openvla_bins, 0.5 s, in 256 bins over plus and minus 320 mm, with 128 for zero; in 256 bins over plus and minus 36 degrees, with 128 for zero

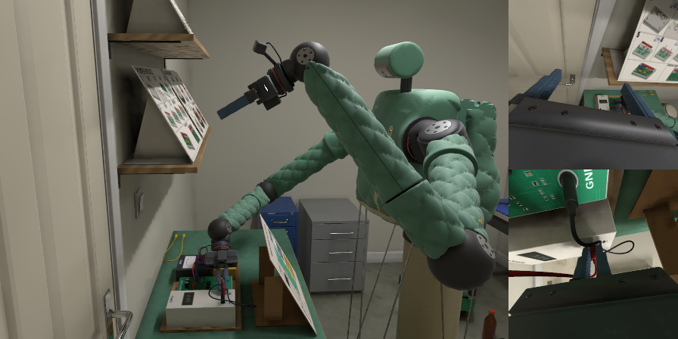R -106 397 1363, 10 84 -54, 99 -3 14, 11. L -57 -138 930, -85 45 26, 15 -26 95, 110. Base. Camera 793, 0 -98 -22

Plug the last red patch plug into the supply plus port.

128 128 128 128 128 128 58 128 128 128 128 128 128 255 128 128 128
